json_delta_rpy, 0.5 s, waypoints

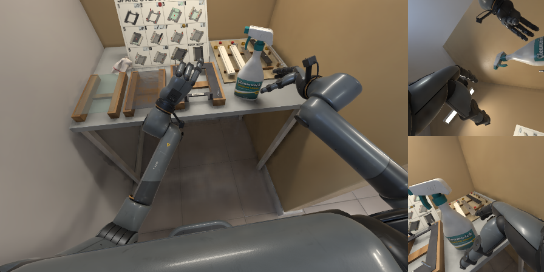R 558 -315 101, 57 57 -59, 71 -71 0, 96, tips 16 -13 122, 29 105 124, 6 107 125, -18 107 121. L 606 -31 148, 92 -33 20, 36 56 -75, 55, tips 17 2 124, 28 -94 125, 6 -44 75, -13 -40 67. Base. Camera 121 -10 443, 57 -8 -82, -14 -99 0

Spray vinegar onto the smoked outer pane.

{"right": {"position": {"x": 44.4, "y": -12.6, "z": -12.0}, "rotation": {"roll": 0.0, "pitch": 0.1, "yaw": 17.9}, "thumb": {"thumb_x": 0.1, "thumb_y": 0.0, "thumb_z": 0.0}, "index": {"index_x": 0.0, "index_y": 1.3, "index_z": -0.1}, "middle": {"middle_x": 0.0, "middle_y": 0.1, "middle_z": 0.0}, "ring": {"ring_x": 0.1, "ring_y": 0.0, "ring_z": 0.0}}, "left": {"position": {"x": 0.3, "y": -0.2, "z": -0.4}, "thumb": {"thumb_x": 0.0, "thumb_y": -0.2, "thumb_z": -0.3}, "index": {"index_x": 0.4, "index_y": -0.1, "index_z": 0.0}, "middle": {"middle_x": 0.0, "middle_y": 0.5, "middle_z": -0.2}, "ring": {"ring_x": 0.0, "ring_y": -0.3, "ring_z": 0.5}}}
